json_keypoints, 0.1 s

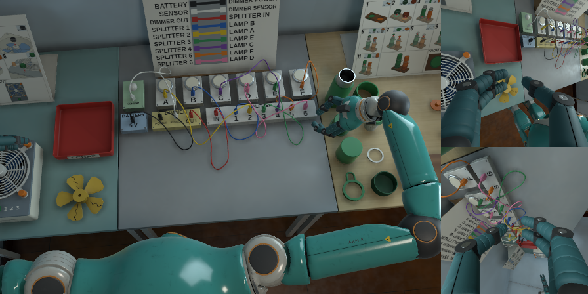R 468 -442 210, 29 50 -82, -95 25 -19, 21, tips 0 -20 146, 12 18 147, -12 19 146. L 435 361 278, 32 -47 -82, -16 -88 44, 21, tips 0 20 146, 12 -18 147, -12 -19 147. Base. Camera -19 -120 1270, 37 -3 -93, -8 -100 0
{"right": {"points": [432.8, -501.7, 307.9, 487.4, -446.9, 213.9, 448.1, -436.7, 206.1], "thumb": [0.0, -19.8, 145.6], "index": [11.5, 18.5, 146.6], "middle": [-11.5, 18.6, 146.4]}, "left": {"points": [396.4, 417.2, 376.8, 431.9, 342.4, 287.6, 438.5, 378.9, 269.2], "thumb": [0.0, 19.9, 145.6], "index": [11.5, -18.2, 146.6], "middle": [-11.5, -19.0, 146.5]}, "base": [0.0, 0.0, 0.000]}

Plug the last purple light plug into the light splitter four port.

{"done": true}
